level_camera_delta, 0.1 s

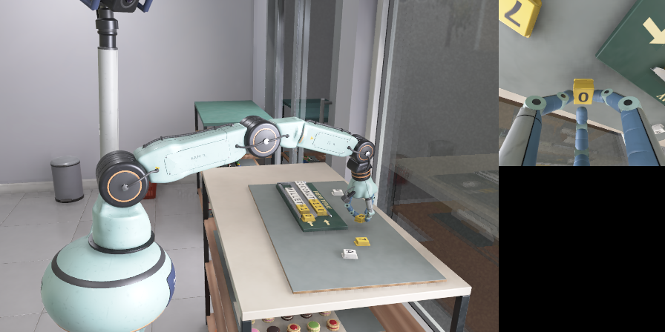R 390 603 1344, 20 96 18, -23 -13 96, 25, tips 0 -21 147, 20 14 147, -14 8 144. Base. Camera 658, 0 31 95, 100 -1 0

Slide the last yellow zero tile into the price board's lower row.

R463492494494519505485t500505498i495493497m500500500 B500500500
